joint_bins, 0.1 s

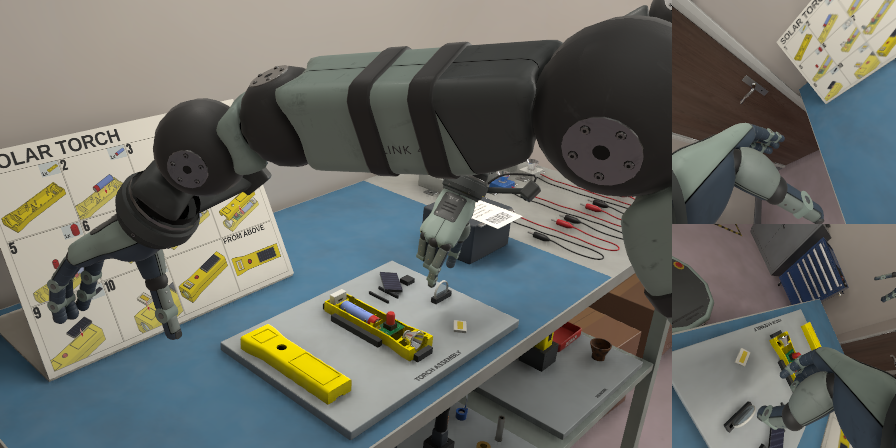R joints 152 40 0 109 5 -33 -105, 460 -294 82, 10 -16 -98, 23 96 -13, 28, tips 12 11 105, 13 67 105, 5 36 62, -8 34 55. L joints 147 10 17 80 22 -29 -14, 633 202 242, 0 0 -100, -100 0 0, 81, tips 13 10 103, 18 -89 104, 3 -89 105, -11 -90 102. Torso joints 657. Base. Camera 258 658 602, 33 -84 -43, -93 -38 3

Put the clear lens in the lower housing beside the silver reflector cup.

125 135 127 120 126 121 133 88 128 128 128 128 128 128 128 128 128 128 128 128 128 128 128 128 128 128 128 255 128 128 128 128 128 128 128 128 128 128 128 128 128 128 128 128
